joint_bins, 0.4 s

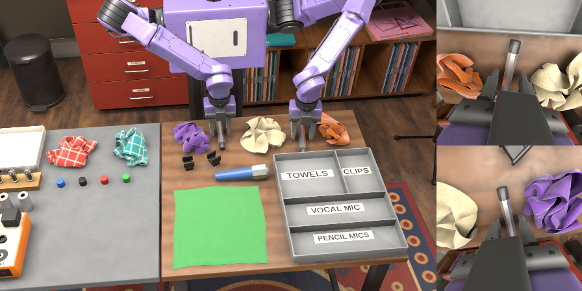R joints 132 12 53 115 -37 -64 94, 368 -12 28, 0 0 -100, 0 -100 0, 40. L joints 147 45 25 122 -45 -70 59, 415 245 29, 0 0 -100, -14 -99 0, 45. Torso joints 615. Base. Camera 1541 -81 1177, -69 4 -72, 8 100 -2

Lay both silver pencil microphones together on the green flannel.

123 129 129 129 121 129 132 109 123 130 129 128 122 130 130 122 129 128 128 128
